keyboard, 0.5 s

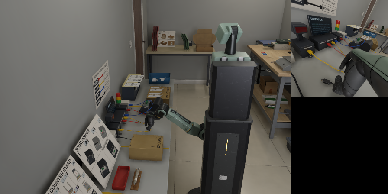R -24 991 1669, -36 93 -6, -18 -1 98, 14, tips 22 33 129, 23 80 131, 8 52 89, -13 49 79. Base. Camera 1059, -1 40 92, 100 3 0

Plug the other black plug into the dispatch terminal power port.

> d9 s10 q2
